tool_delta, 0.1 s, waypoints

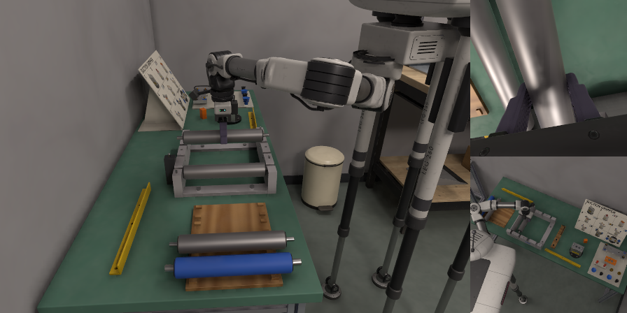R -42 418 917, 0 100 0, -5 0 100, 42. Base. Camera 553, -1 47 88, 100 1 0

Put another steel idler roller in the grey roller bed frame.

R499500531501500500490 B500500500
